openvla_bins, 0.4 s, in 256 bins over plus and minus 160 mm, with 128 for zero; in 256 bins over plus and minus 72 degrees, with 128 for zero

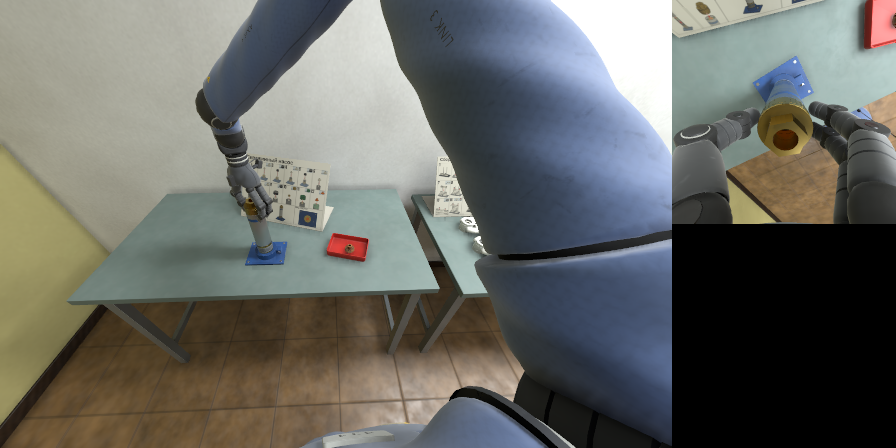R -285 -47 777, 1 75 66, 86 33 -39, 62, tips 0 -43 176, 15 42 178, -15 42 178. Base. Head -16 41. Camera 704, 0 -75 -66

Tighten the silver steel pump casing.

127 129 127 128 71 78 106 128 128 128 128 128 128 128 128 128 128 128 128 128 128
